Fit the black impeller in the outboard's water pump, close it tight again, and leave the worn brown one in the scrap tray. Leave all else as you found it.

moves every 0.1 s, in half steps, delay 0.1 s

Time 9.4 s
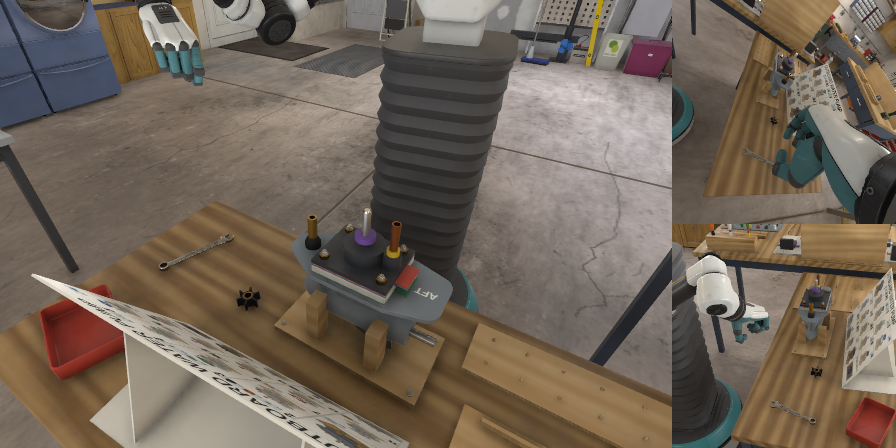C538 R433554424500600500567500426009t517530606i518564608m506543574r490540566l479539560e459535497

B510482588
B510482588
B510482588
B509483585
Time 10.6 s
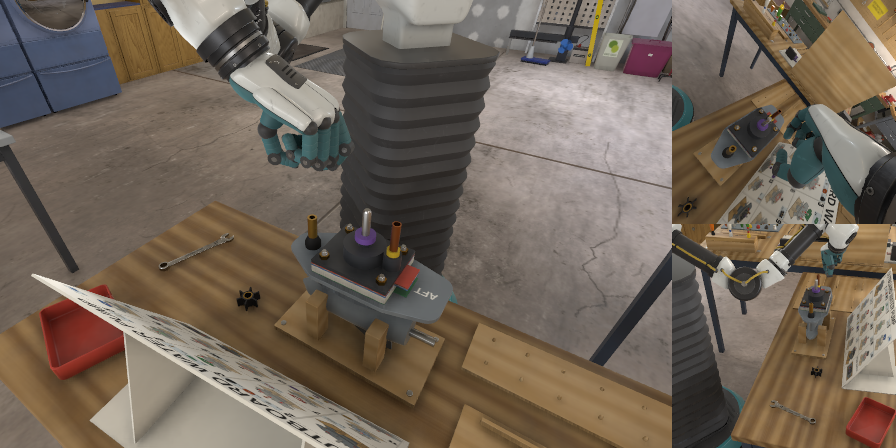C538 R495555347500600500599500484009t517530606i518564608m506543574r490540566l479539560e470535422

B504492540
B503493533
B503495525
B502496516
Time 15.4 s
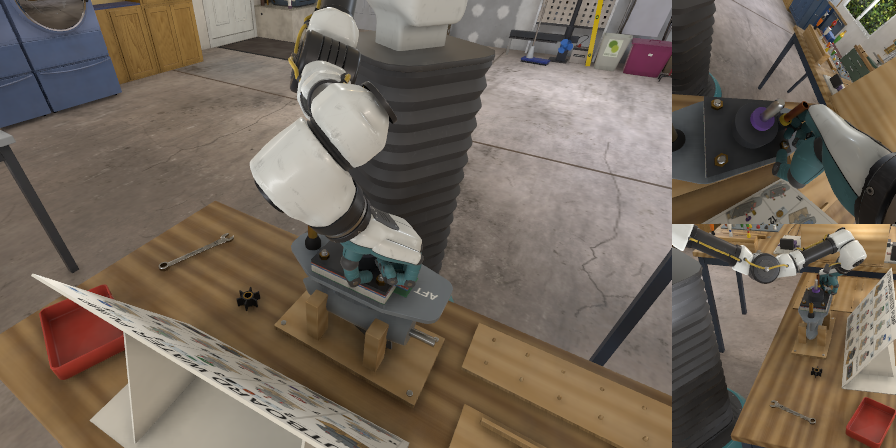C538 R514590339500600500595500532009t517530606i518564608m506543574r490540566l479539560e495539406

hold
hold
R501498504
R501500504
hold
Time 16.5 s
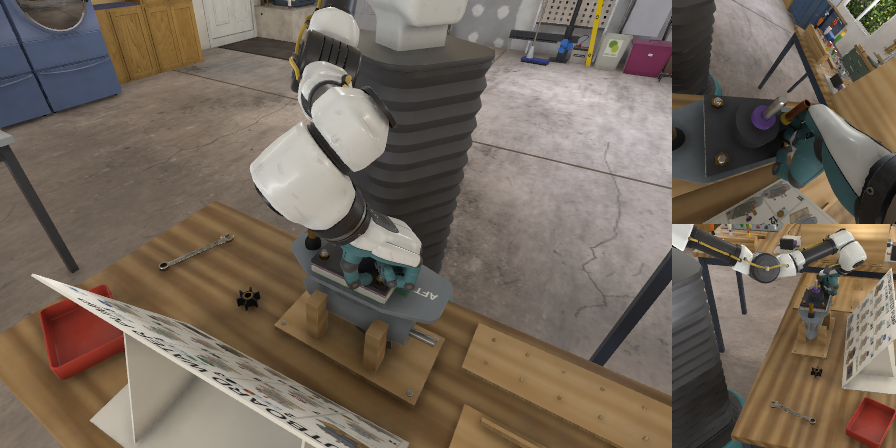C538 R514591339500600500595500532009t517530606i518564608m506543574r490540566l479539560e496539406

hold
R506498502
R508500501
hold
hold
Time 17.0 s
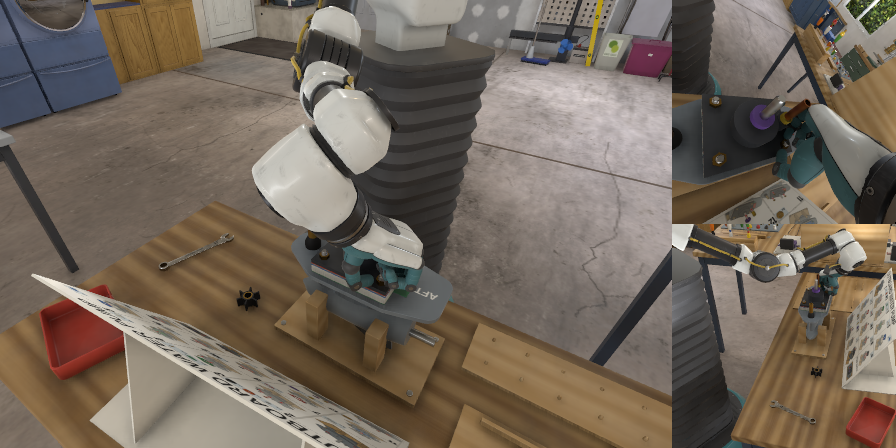C538 R515591338500600500595500532008t517530606i518563608m506543574r490540566l479539560e497538406

hold
Ri499501500
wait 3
Rt500499500i499501501
R501498503500502500500
R499498502500528500500t501500500
R499496502499558502500t500501500
R496496505499582502500
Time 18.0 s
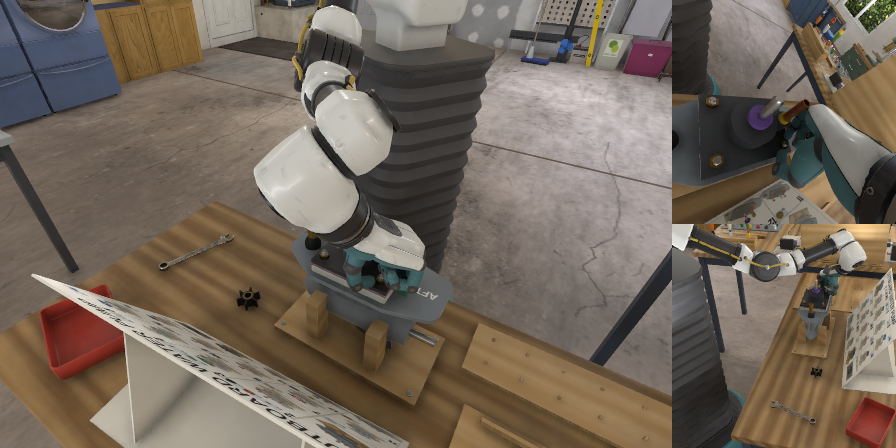C538 R515591338500600500597500523009t518530606i518564607m506543574r490540566l479539560e492542409

R498494506498598499500
R501494504499598497500t500505500i500496501
R503494503499570497500i501495500
R506494502499534497500i501494500
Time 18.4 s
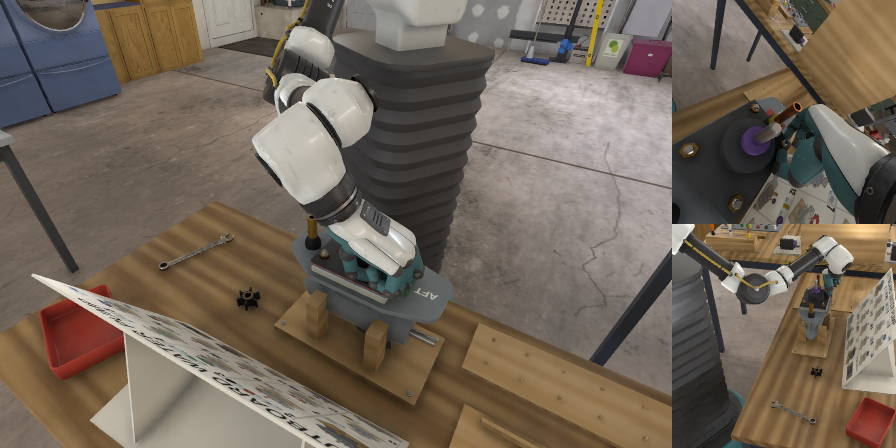C538 R514591338500600500593501464005t518533606i518562609m506543574r490540566l479539560e479551423

Ri500499499
R502496501500490500500t500501500
R501498503499454502500t500501498i500496498r500500499l500500499
R502498501499420502500t501504496i502491496m500500497r500500497l500500497
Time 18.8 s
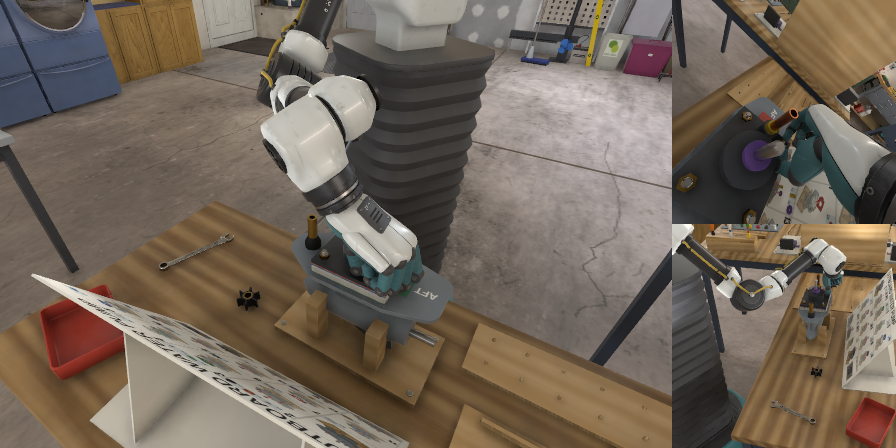C538 R515591338500600500591500458002t518535607i518560608m506543574r490540566l479539560e478552424

R504498501500404500500t500500498i501495498
R503498503500408500500t500501499i501495498m500500497r500500497
R502496505500420500500i500497499m500500499r500500499
R502496505500448500500t500501500i500499500m500500501r500500501l500500501
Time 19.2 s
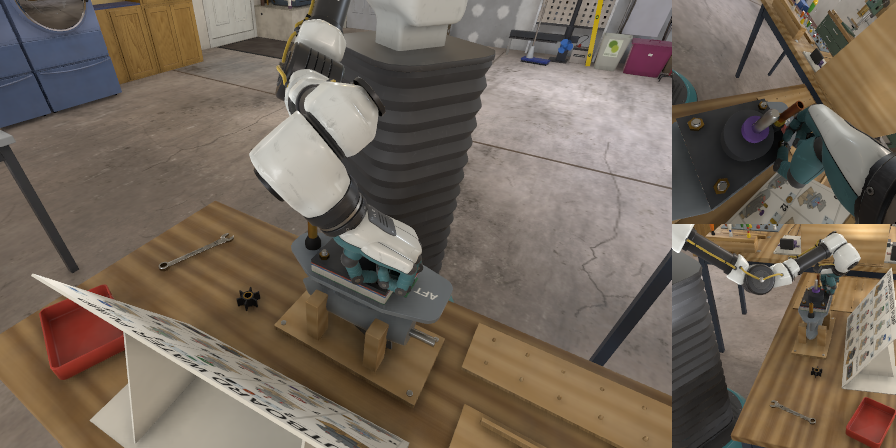C538 R515591338500600500598500518002t518534605i518559608m506544571r490540563l479539557e494541408

R501496504500486500500t500498500i500502500m500500502
R499498504500532500500t500496502i500504500
R497498503499566502500t500497501
R497496503500586500500t500499500
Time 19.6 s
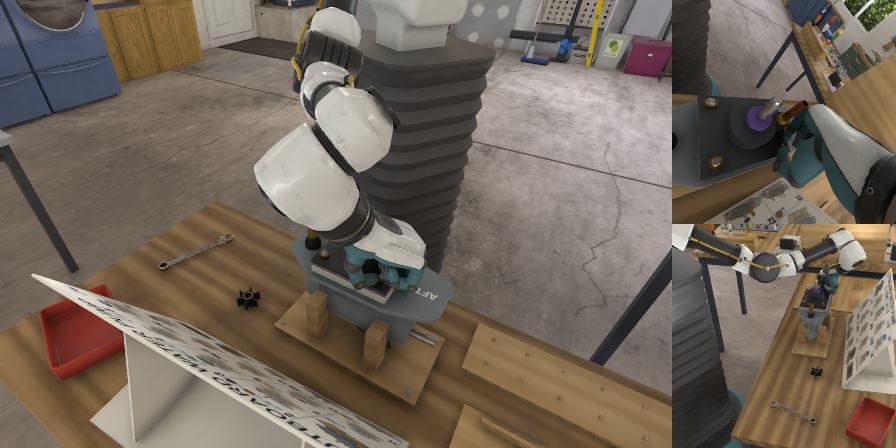C538 R515591338500600500598500520006t518531606i518562608m506543573r490540564l478539558e491543411

R499494504498598499500t500500499m500500501r500500501l500500501
R501494504499592497500t499505500i500495500m500500502r500500502
R504496506499562497500i500495500
R503496503501528498500i499500500l501500501
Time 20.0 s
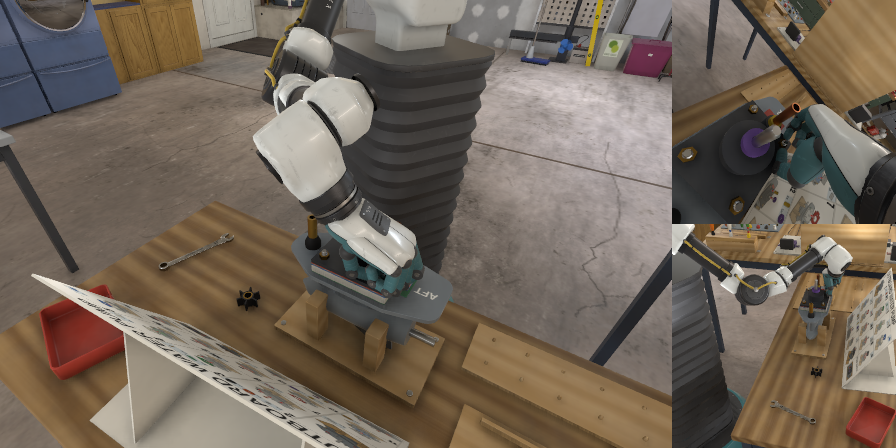C538 R514591338500600500593500462004t517533606i518561608m506543574r490540565l478539559e479552424

R502498501500506500500t500501500
R502498501500484500500t501501498i501495498m500500499r500500499l501500500
R502498501499446502500m500500498r500500498l500500498
R502498501499414502500m500500497r500500497
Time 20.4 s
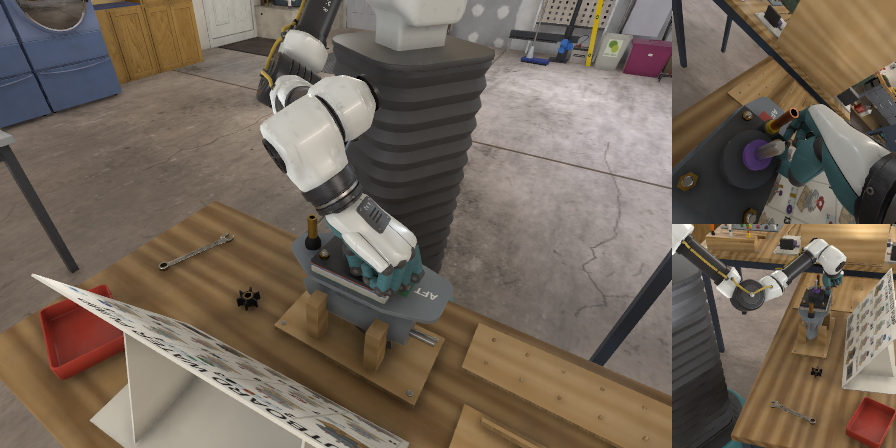C538 R515591338500600500593500462002t518535606i518560608m506543574r490540566l479539559e480550421

R504498501500404500500t500502499i501494498m500500497l500500498
R503498503500408500500t500503499r499501498l500501498
R502496505500426500500t500502500i500497499r500500499l500500499
R502496507500456500500t500501500i500501500m500500501r500500501l500500501
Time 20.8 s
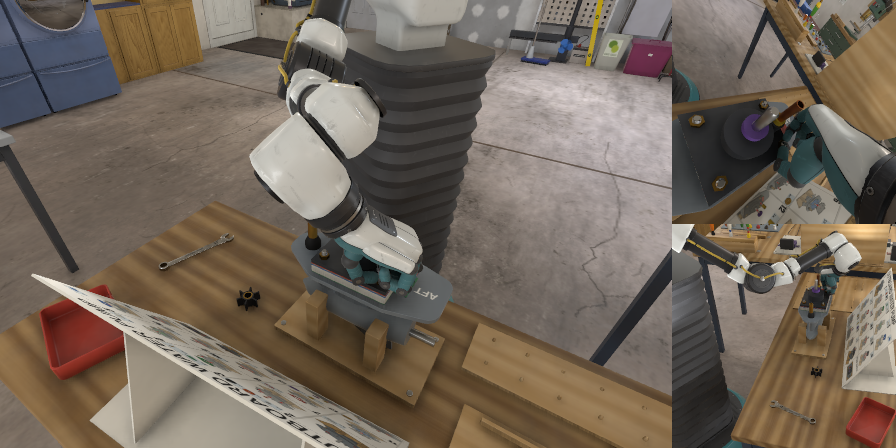C538 R515591338500600500599500514001t518535605i518559608m506543571r490540563l479539557e491543410

R500496506500496500500t500498501i500503500m500500502
R499498504500540500500t500497500i500504500
R497498503499570502500t500497500
R499496504500588500500i500502500r500500501l500500501
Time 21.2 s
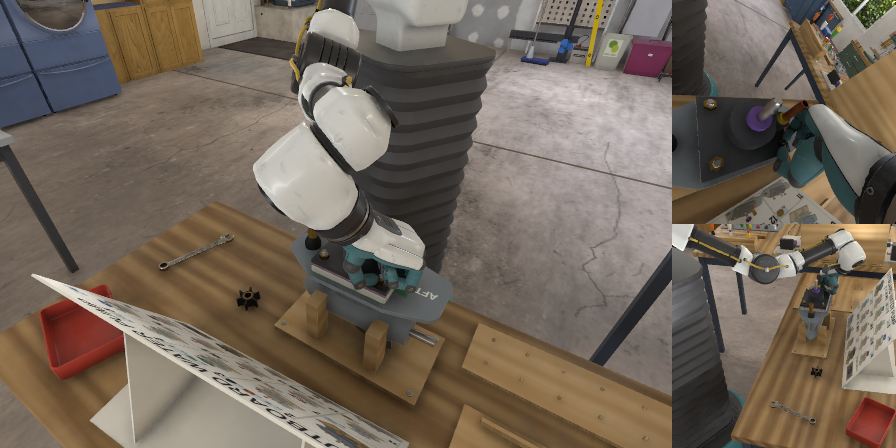C538 R515591338500600500599500517005t518533605i518562608m506543572r490540564l479539558e490544411

R501494504500600500500i499501500m500500501
R501494504499586497500t500504501i500495500m500500502r500500502l500500502
R503494503499554497500
Ri501497500
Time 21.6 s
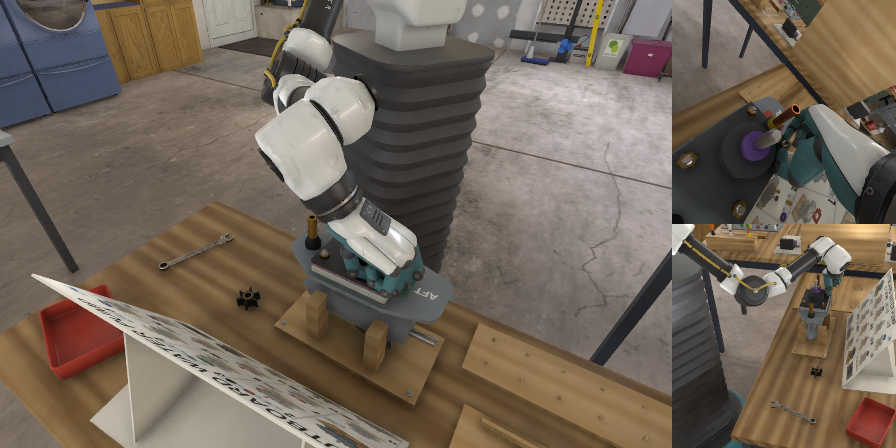C538 R514591338499600500594501465005t518532606i518562608m506543573r490540565l478539559e480551422

Rt500502500i500501499
R502500501500478500500t500503497i501494497m500500499r500500499l501500499
R502500501500438500500t501509494i502489494m500500497r500500497l501500497
R502498501499410502500t501513492i503484491
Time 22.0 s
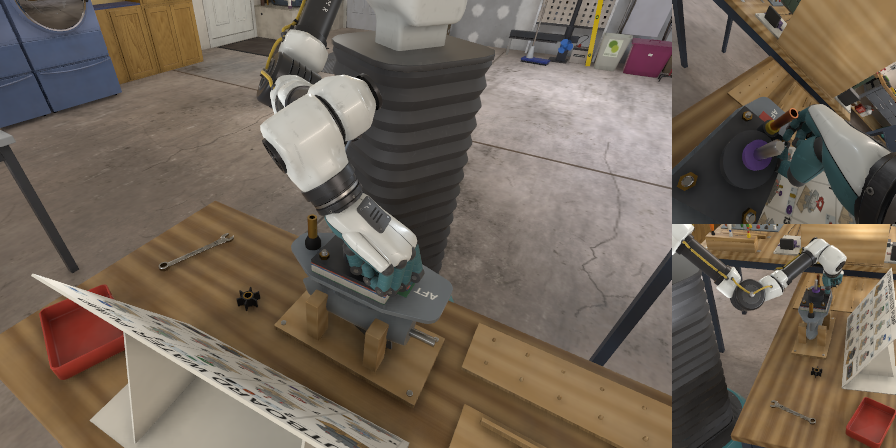C538 R515591338500600500593500464002t518535606i518560608m506543574r490540565l479539559e481550421

R502498501500404500500i503485492m500500497r500500497l501500497
R501498503500408500500m500500497
R503498503500430500500t501507497i501493497m500500499
R502498505500462500500t501499500i501501500m500500502r500500501l500500501
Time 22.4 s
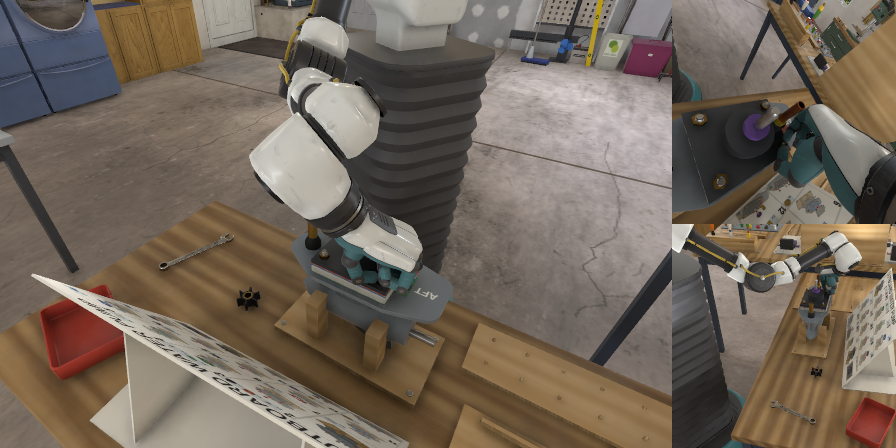C538 R515591338500600499597500523001t517535606i518559607m507543569r490540562l479539556e495540407

R499498504500506500500t500497500i500503500m500500502
R497498503502546501500t500496500i500504500
R496498505501574503500t500497500
R498496506500590500500t500499500
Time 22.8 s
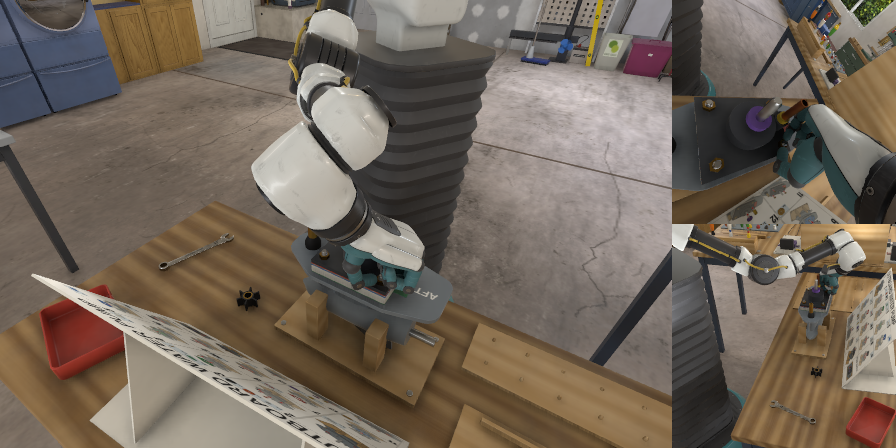C538 R515591338500600500599500515006t518531606i519562607m507543571r491540563l479539557e490544412

R500494506498600499500t500501501i500498501m500500503r500500503l500500503
R502494505499582497500t500504501i500496501
R503494503499548497500t500504500i499501500
R502498501500516500500t500504500
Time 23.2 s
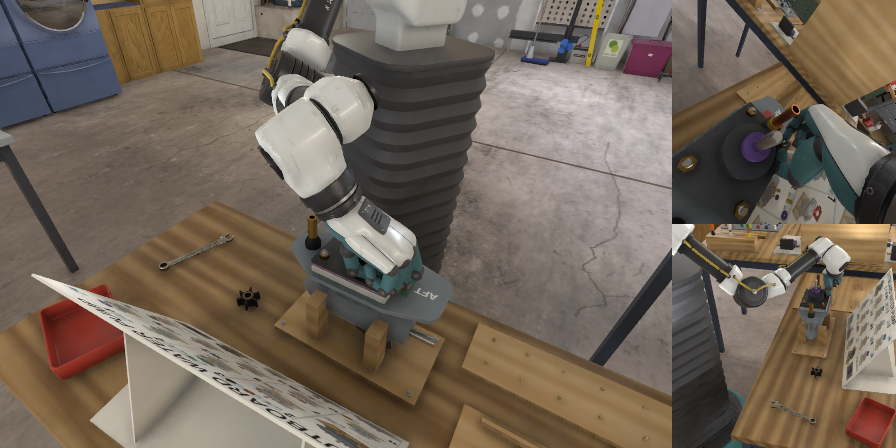C538 R515590338500600500591500460004t518533607i518561608m507543574r491540566l479539560e478552424

R500498500500500500500
R502498501500468500500t500498500i500498500
R504498501500430500500t500501498i501495498m500500499r500500499l500500499
R504498499500408500500m500500497r499500498l500500498
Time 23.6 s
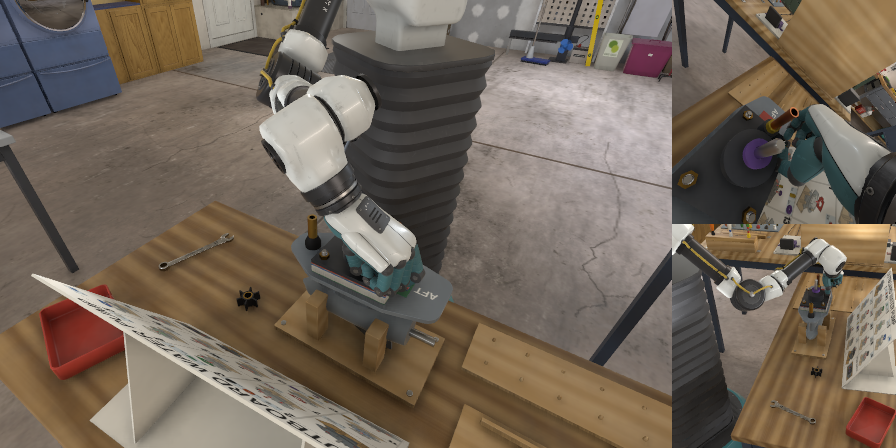C538 R514591338500600500594500467003t518534606i518562608m507543574r491540566l479539560e481550420

R506498502500406500500i501496499r500500497l500500497
R503496503500412500500r500500498l500500498
R504494506500436500500i500499500m500500501r500500501l500500501
Rt500499501i500501500m500500502r500500502
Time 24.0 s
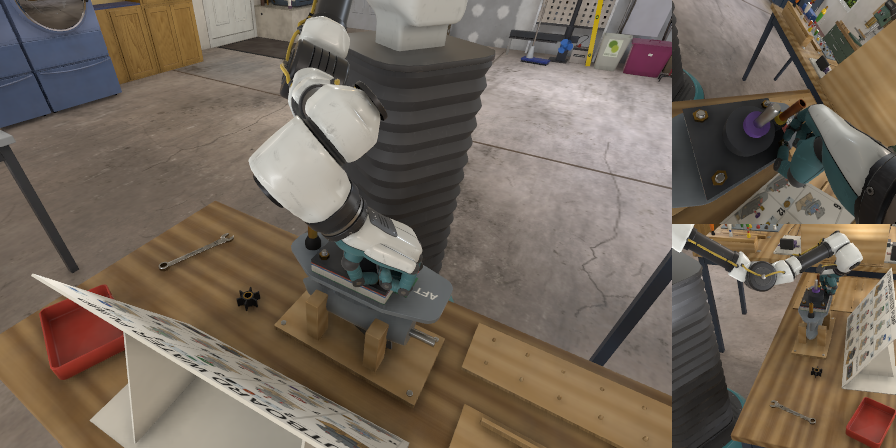C538 R515591338500600500598500519001t518535605i519560607m507543571r490540563l479539557e493542409

Rt500498501i499503500
hold
Rt500499500
Rt500498500i500501500
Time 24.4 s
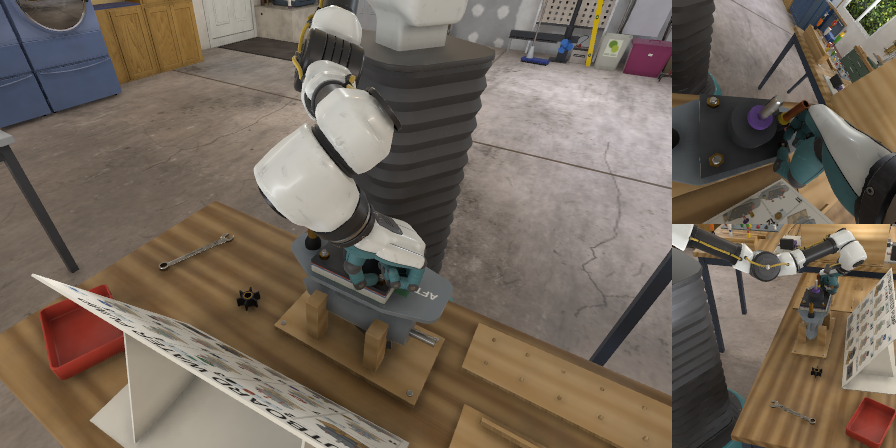C538 R515591338500600500595500533005t518533606i518562607m507543573r490540565l478539559e497538406

Rm500500501r500500501
Rl500500501
Rt500499501
hold
Rt500499500
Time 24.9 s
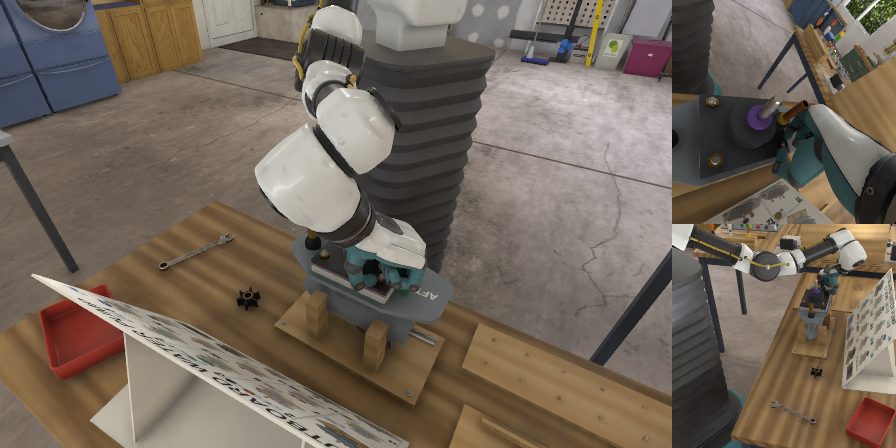C538 R515591338500600500595500532007t518531607i518563607m507543574r490540566l478539560e497538406

R499496504499512502500i500501501
R499496504499540502500
R497498503500568500500
R498496506500588500500
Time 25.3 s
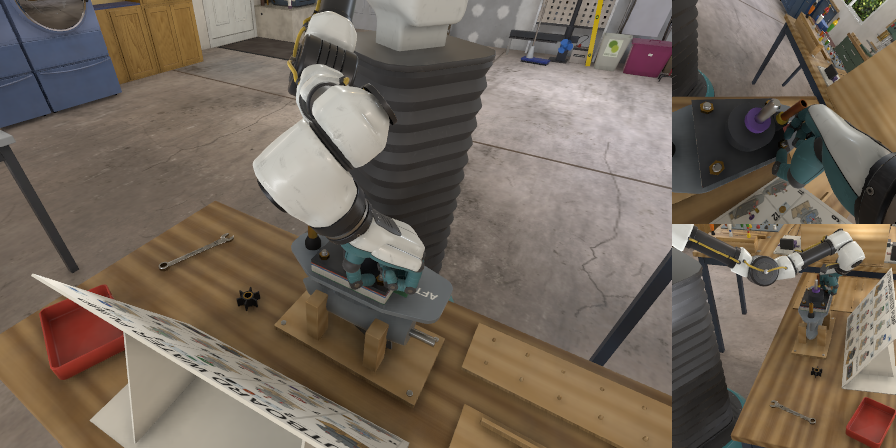C538 R515591338499600500599501511008t518530606i518564608m507543574r490540566l478539560e490544411

R498496506498600499500
R502494505499586497500t500505501i501495500
R503496503499554497500
Rt500504500i500497500
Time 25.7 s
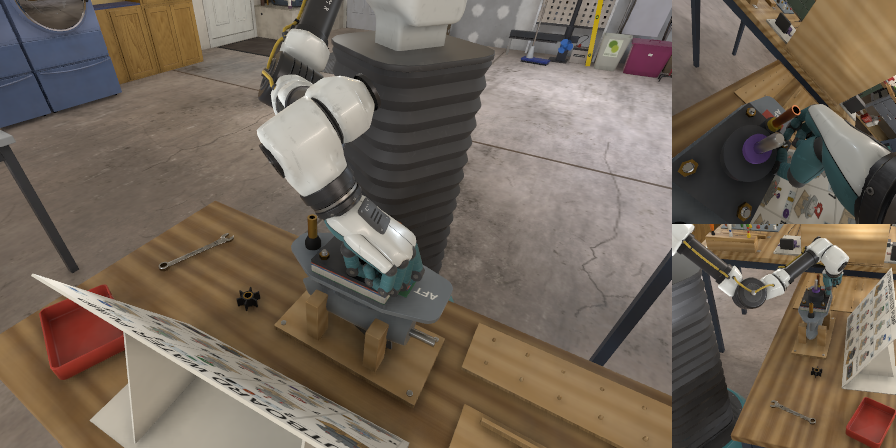C538 R515590338500600500591500459003t518534607i519561608m507543574r490540566l478539560e479552424

Ri499501499
R502498501500476500500t500500498i500496498
R502498501500438500500t500501498i501495498m500500498r500500498l501500498
R502498501500410500500m500500497
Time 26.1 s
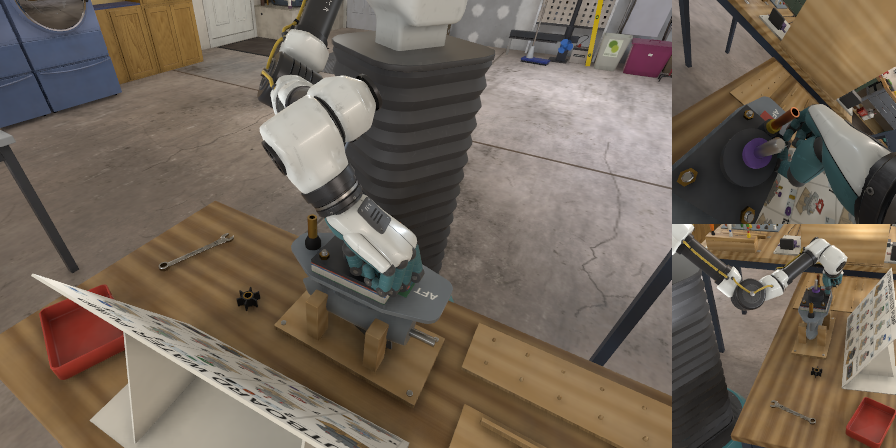C538 R515591338500600500596500471002t518534606i518560608m507543574r490540566l479539559e481550421

R503498503500404500500t500502499i501495498r500500498l500500498
R503498503500410500500m500500498r500500498l500500498
R502496505500430500500t500501500i500498499m499500500r500500499l500500499
R502496507500462500500t500499500i500501500m500500501r500500501l500500501
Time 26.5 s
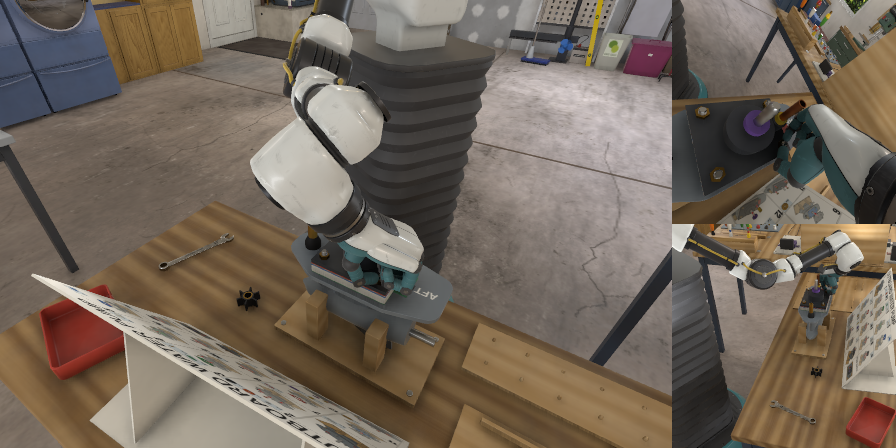C538 R515591338500600500596500528002t518535605i518559607m506543571r490540563l479539557e495539407

R500496506499506502500t500497500i500503500
R497498503499548502500t500497500i500504500
R497496503500576500500
R499496504500592500500t500499501m500500501r500500501l500500501
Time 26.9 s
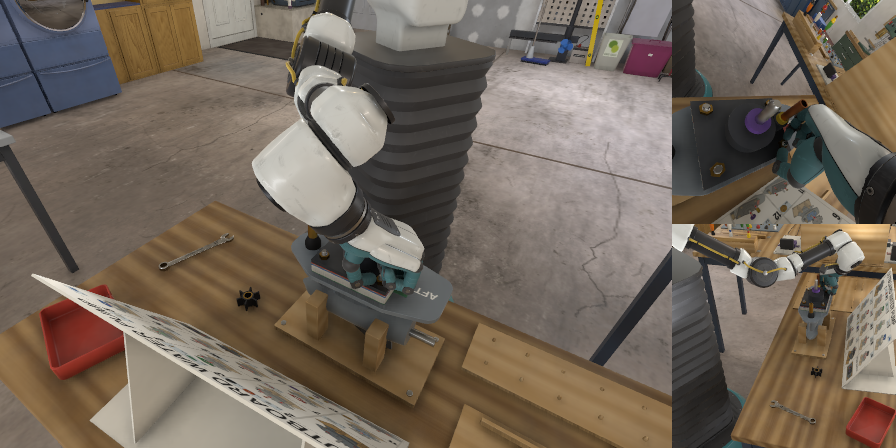C538 R515591338499600500600501508007t518531605i518563607m507543572r490540564l478539558e489544412

R501494504498600499500t500501501i500498500m499500502r500500502
R503494503499580497500t500504501i500496500
R503494503499546497500i500498500
Rt499504500i499501500m500500501l501500501
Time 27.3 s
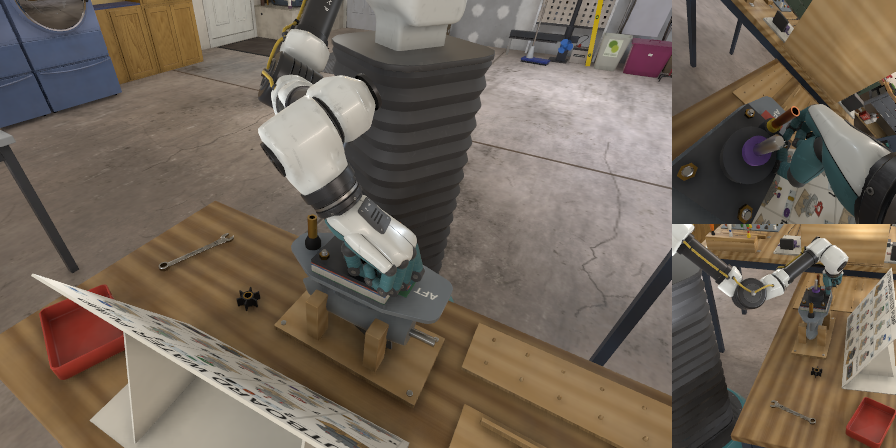C538 R515590338500600500591500458003t518534606i518560608m506543574r490540566l478539559e479552424

R502498501500500500500t499501500
R502500501500470500500t500502498i501495498m500500499r500500499l501500500
R502498501500432500500t501507495i502489495m500500497r500500497l500500497
R504498501500408500500t501506496i502491496m500500497
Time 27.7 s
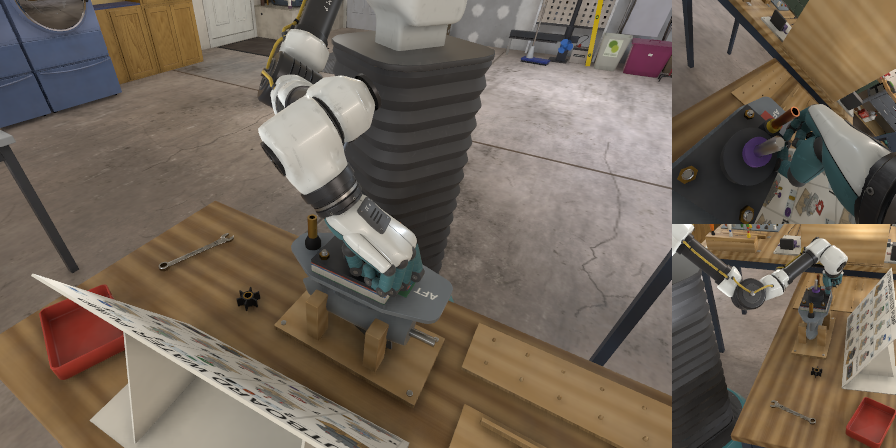C538 R515591338500600500597500474002t518535606i518560607m506543573r490540565l479539559e481550420

R504498501500404500500m500500497r500500497
R503498503500410500500i501492497l500500498
R502496505500436500500t500503499i500497499m500500499r500500499l500500499
Rt499500500i499501500m500500502r500500501l500500501
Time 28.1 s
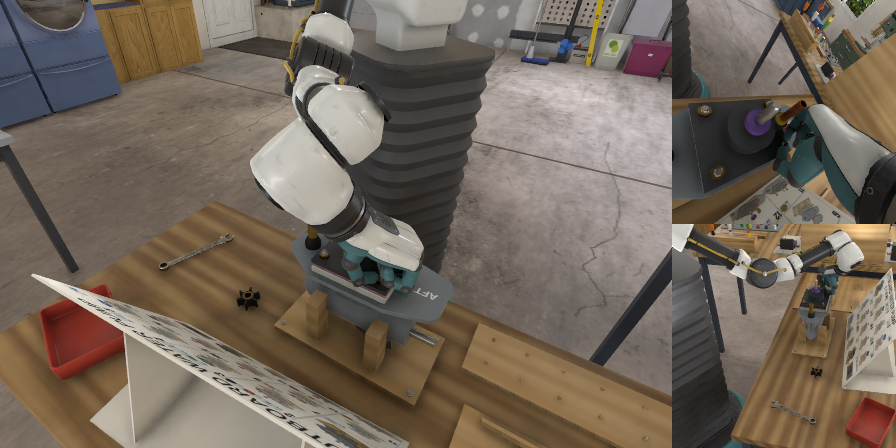C538 R515591338500600500597500525002t519534605i518560607m506543570r491540562l479539556e493542409

R499498504499516502500t500498500i500503500m500500502r500500502
R499498504499554502500
R496498505500580500500t500498500
R499494504500594500500
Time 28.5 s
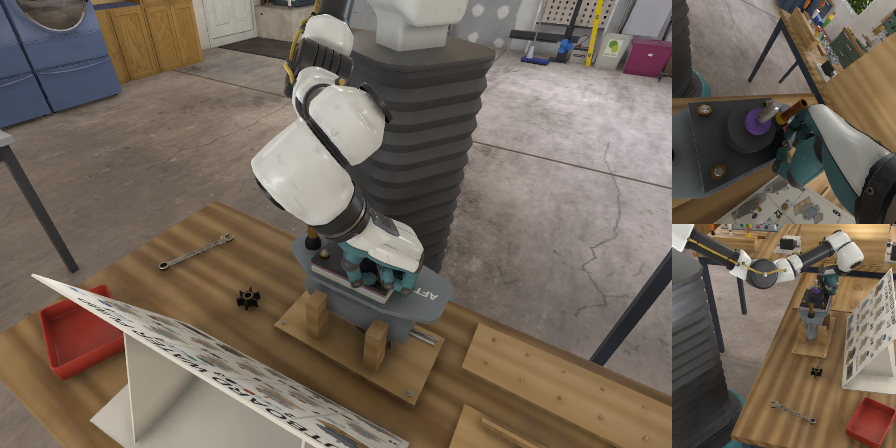C538 R515591338499600500600501505005t519532605i518562607m506543572r491540564l479539557e488545413

R501494504501598498500t499503501i500496500m500500503r499500502l500500502
R503494503501576498500t499504501
R503496503499540497500i500495501
Rt500502500i500501500
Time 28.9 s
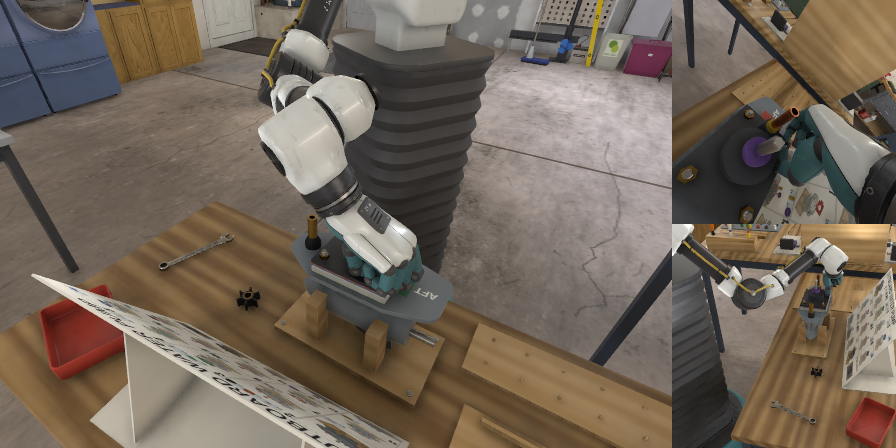C538 R515590338500600500590500457002t517535607i518560608m506543574r490540566l478539559e479552424

R502498501500496500500t501502498i501496498m500501499r500501499
R502500501500462500500m500500498r500501498l501500498
R504500501499424502500t500502498m500500497r500501498
R504498501499404502500t500503499i501495498m500500497r500500498
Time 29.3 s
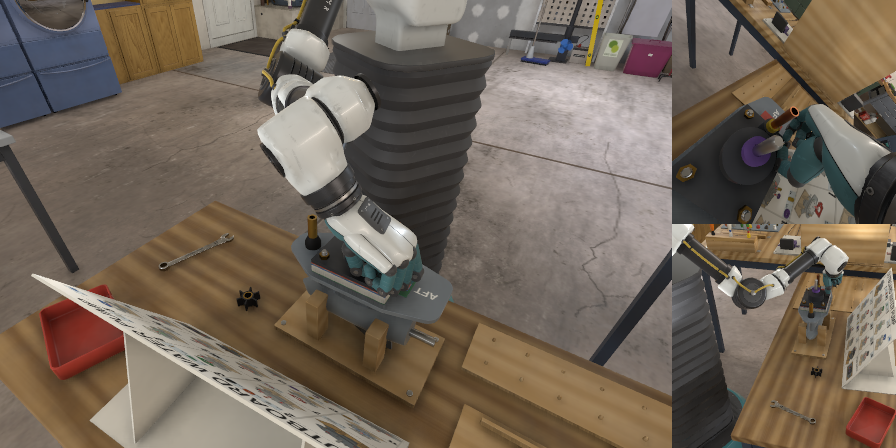C538 R515591338500600499597500477001t518535605i519560608m506543572r490541564l479540558e482549419

R503498503502406501500i501494497r500500498l500500498
R503498503500416500500i500496498l500500499
R502496505500444500500t500501500i500499500m500500501r500501500
R502496505500478500500t500499500i500501500r500500501l500500501
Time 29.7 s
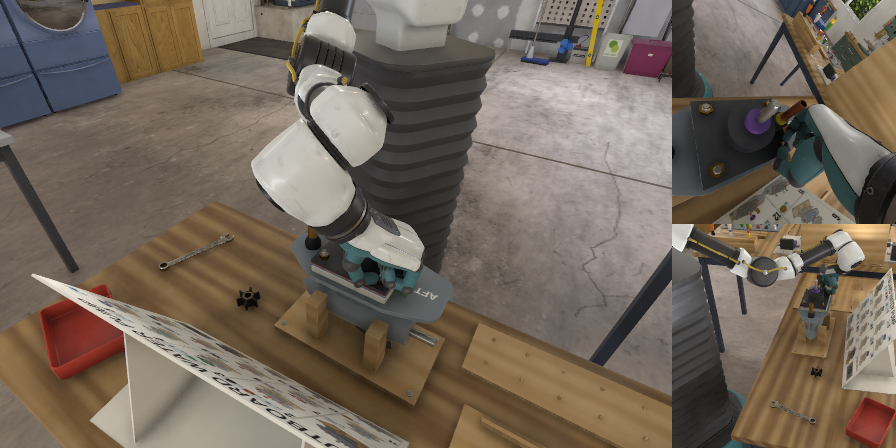C538 R515591338500600500595500530001t518535606i518559608m506544571r490541563l479540556e496539406

R499498504500524500500t500497499i500504500
R497498503500558500500t500497500r500500501
R496496505500582500500t500498500
R499494504500596500500i500501500m500500501r500500501l501500501
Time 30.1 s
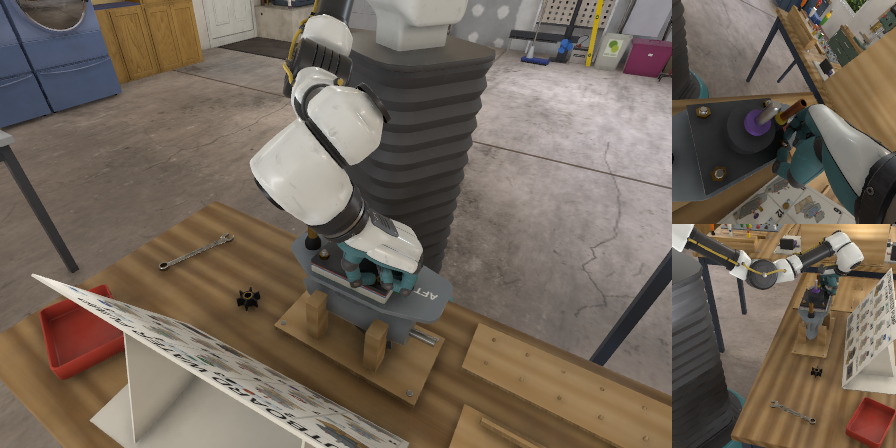C538 R515591338500600500600500510006t518532605i518562608m506544572r490541564l478540557e492542410

R501494504498598499500t499504501i500495500m500500503r500500502l501499502
R503494503498570499500i500495500
R503496503498534499500i499500500l500500501
R502498501500508500500t500499500i500499499
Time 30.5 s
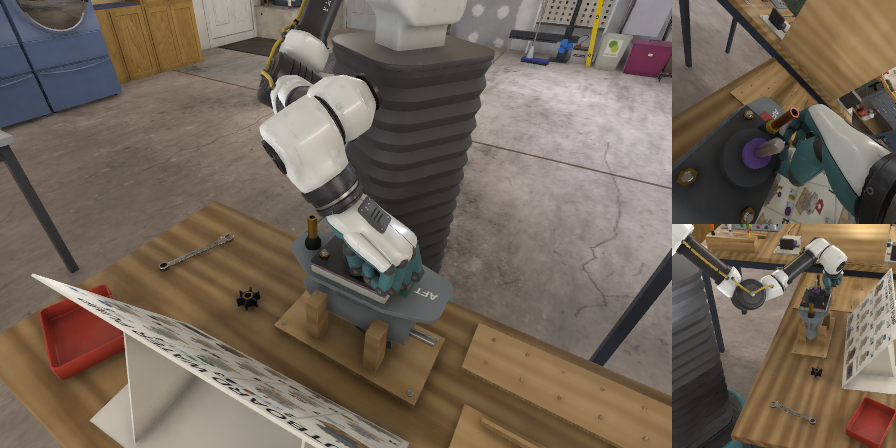C538 R515590338500600500591500458002t517534606i518560608m506543574r490541566l479539559e479551423

R502500501500490500500t501502498i501495498m500500499r500500499l500500499
R502498501500454500500i501495498m500500497r500500498l500500498
R502498501500420500500
R501498503500404500500t500503499i501495498m500500498r500500498l500501498
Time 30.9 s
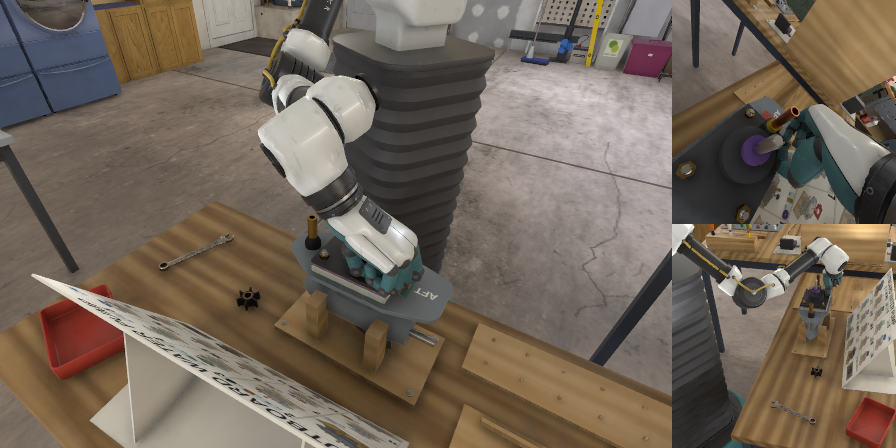C538 R515591338499600499598500480002t518534605i518560608m506544572r490541564l478539558e483549419

R503498503500406500500m500500498r500500498
R502498505500418500500i501496499m500500499r500500499
R502498505502448501500t500501500i500499500m500500501r500500501l500499501
Rt500498500i499502500
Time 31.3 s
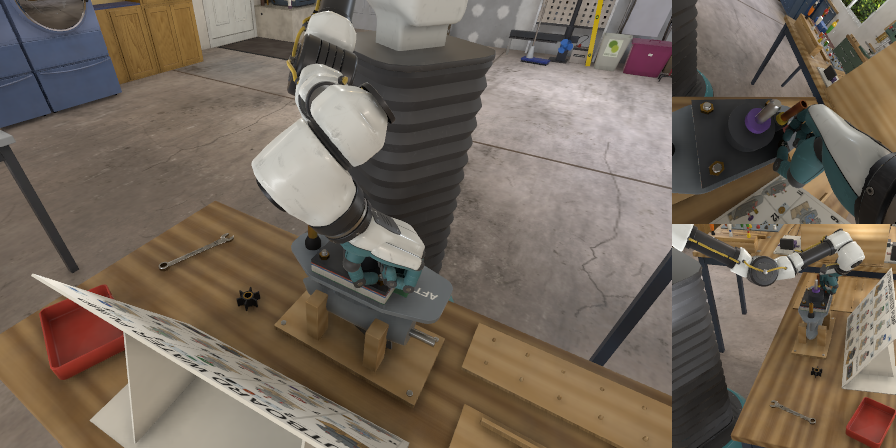C538 R515591338500600500595500531002t518534606i519560608m506543571r490540563l478540557e496538406

Rt500497500i499503500
hold
hold
Ri500501500
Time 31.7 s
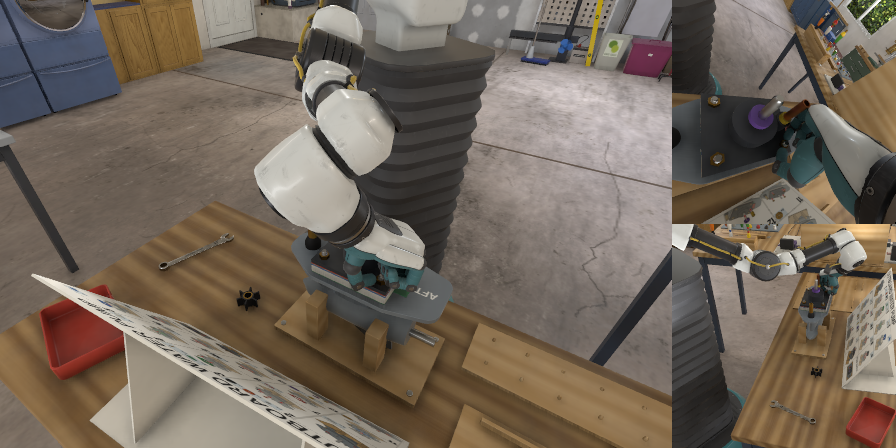C538 R515591338500600500595500533007t518532606i518563608m506544572r490540564l478539558e497538405

Rm500500501r500500501l501500501
Rt500499501m500500502r500500502
Rt499499501l501500501
Rl500500501
Rm500500501
R499496504498522499500
R499496504498554499500
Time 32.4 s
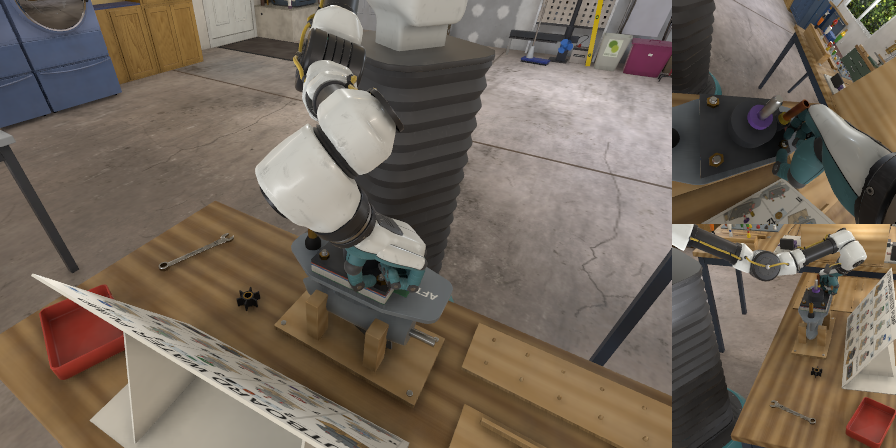C538 R515591338500600500596500529008t517531606i518563608m506543574r490540566l478539559e496539406

R496496505500580500500
R498494506500594500500
R501496504500600500500t500505500i500495500
R503496503499576497500
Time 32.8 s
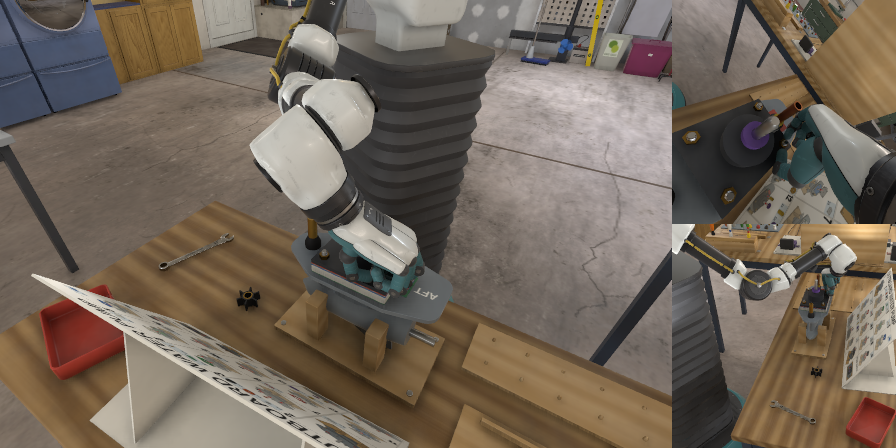C538 R514591338499600500596501473006t517532607i518562608m506543574r490540566l478539559e481550420

R503496503499540497500i501495500
Rt500501500i500501500
R502498501500496500500t501502497i501495497m500500499r500500499
R502498501500462500500t502508495i502489494m500500497r500500497l501501498
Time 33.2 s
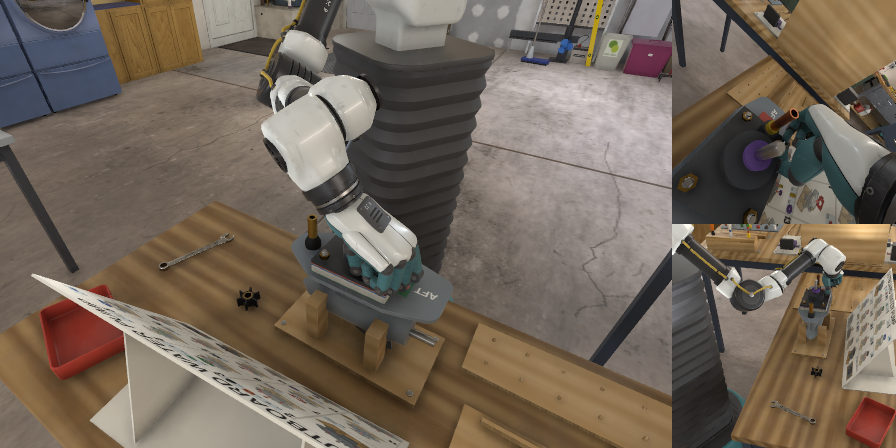C538 R515590338500600500590500457002t517535607i518560608m506543574r490540566l478539559e478552424

R502498501500424500500t502513492i503485491
R501498503500404500500m500500497r500500497l501501497
R503498503500404500500t500513493i503484491m500500497r500500497
R502498505500416500500t500510496i502488494r500500498
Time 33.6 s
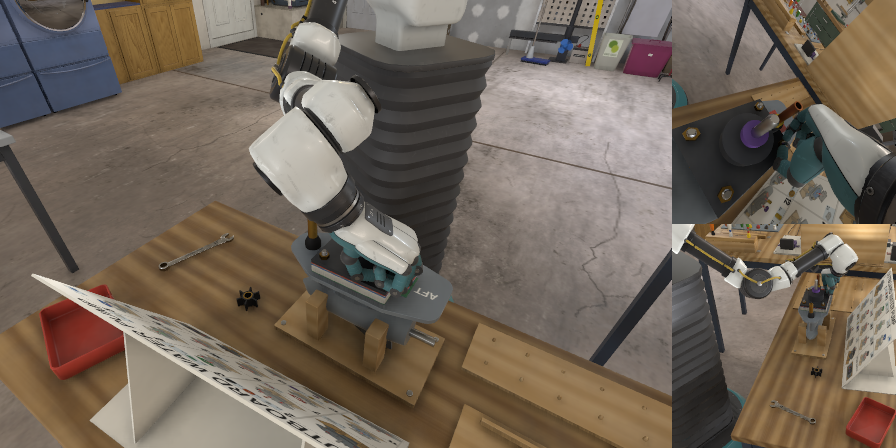C538 R515591338500600500600500509001t519536605i518559608m506543570r490541562l479540556e490544412

R502496505500444500500t500503498i501496498m500500501r500500501l500500501
R502498505500478500500t500499500i500501500m500500502
R499498504499524502500t500496500i500503500
R497498503499560502500i499504500
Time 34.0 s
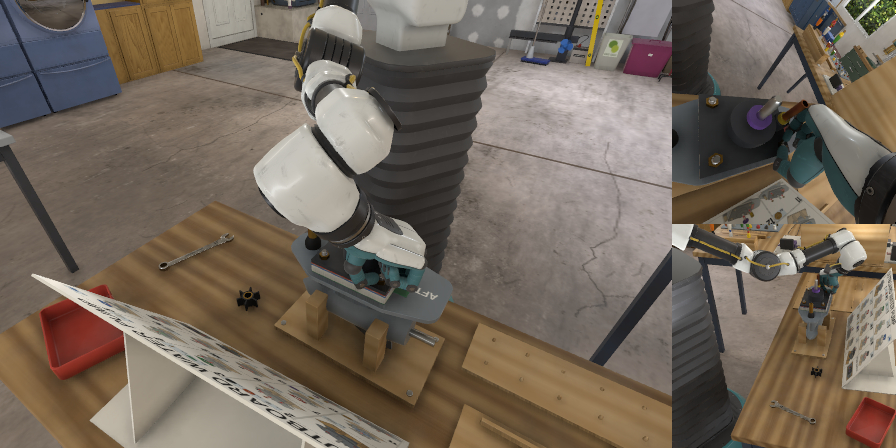C538 R515591338500600500596500528003t519534605i518560608m506543571r490541563l479540557e495539407

R496496505499584502500
R499494504498596499500t501500500
R502494505499596497500t499504501i500499500m500500503r500500503l500499503
R503496503499568497500i500499500
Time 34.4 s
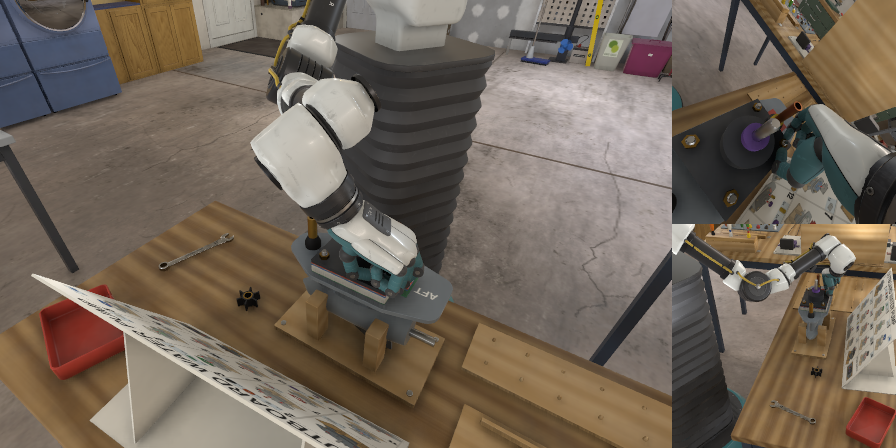C538 R514591338499600500596501470005t519533606i518563608m507543572r490540564l479540558e481550421

R503496503501534498500
R502496501500508500500t499502500
R502498501500490500500t500498499i501498499
R502498501500454500500t500503497i501493497m500500498r500500498l500500498
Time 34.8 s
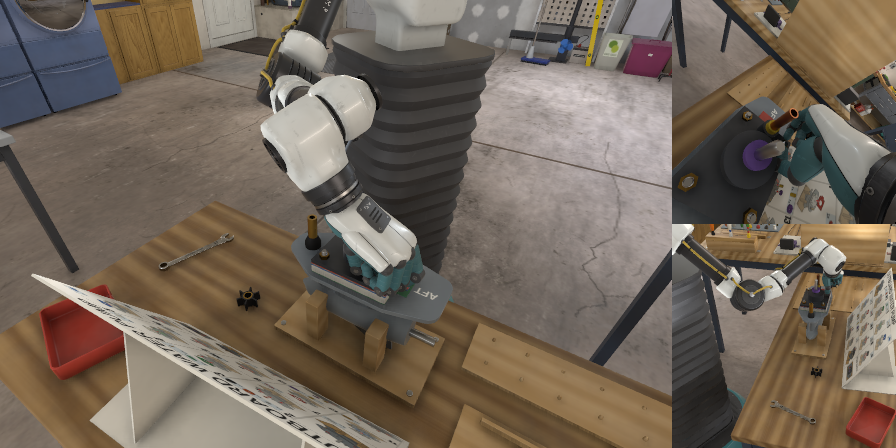C538 R515591338500600500591500458003t518535606i518562608m507543574r490541566l479539560e478552424

R504498501500420500500t501507496i502491496m500500497r500500497l501500497
R504496501500404500500m500500497
R504496501500406500500t501508497i502491496m500500497r500500497l501501497
R505496504500420500500t500505497i500494497r500500499l500500499
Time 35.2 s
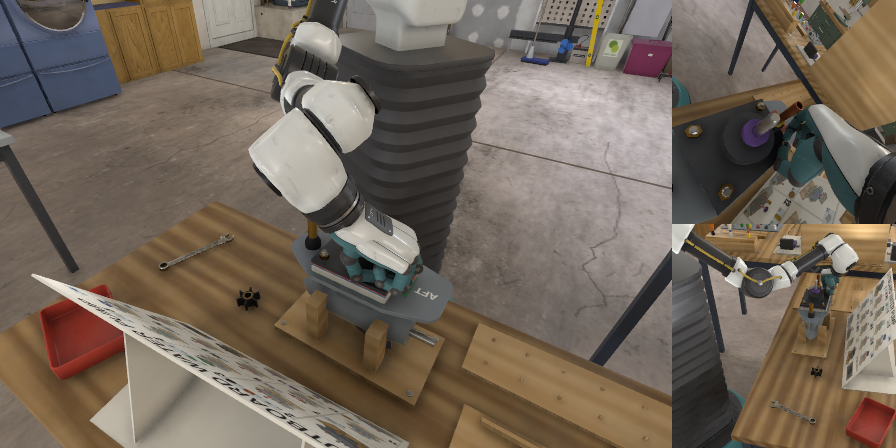C538 R515591338500600500600500503002t518535605i519560607m507543571r490540563l479539557e486546415

R504496506500448500500t500501499i500498499m500500501r500500501l500500501
R502498505500486500500t500498500i500502500m500500502
R499498504499532502500t500498500i500503500
R497498503499564502500
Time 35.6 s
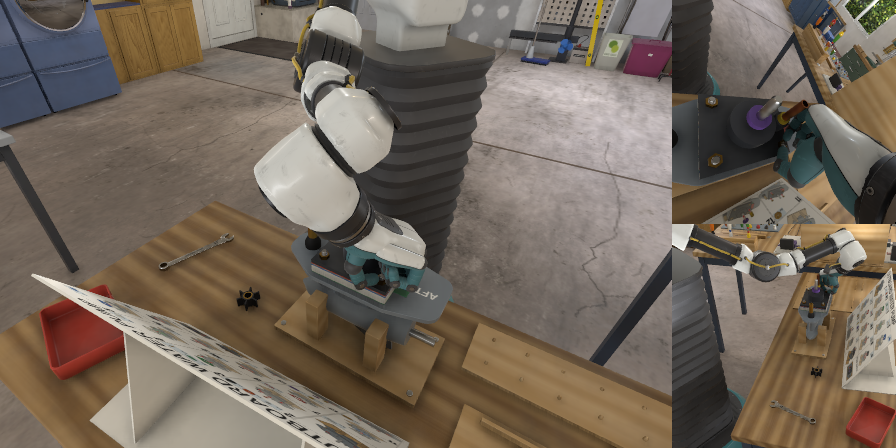C538 R515591338500600500597500525004t518534605i519561607m507543571r490540563l479539557e494540408

R498496506500586500500i500502500
R498494506500598500500t500498501i500501501m500500502r500500501l500500501
R501494504501592498500t500504501i500496501m500500503r500500503l500500502
R503496503499562497500
